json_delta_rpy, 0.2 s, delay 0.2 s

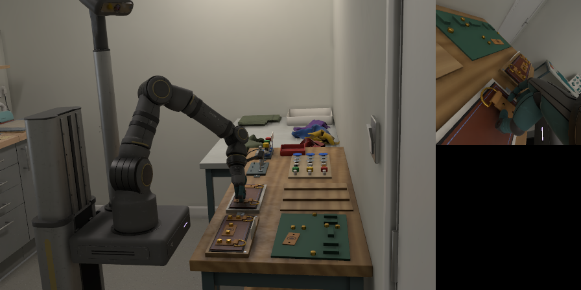R 352 175 24, 8 0 -100, -1 -100 0, 12, tips 14 22 91, 15 56 92, 5 38 54. Base. Camera 585 -1309 546, -19 96 -22, 98 19 -6

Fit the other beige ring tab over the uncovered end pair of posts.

{"arm": {"position": {"x": -1.3, "y": 0.0, "z": -0.7}, "grip": 0.00}}
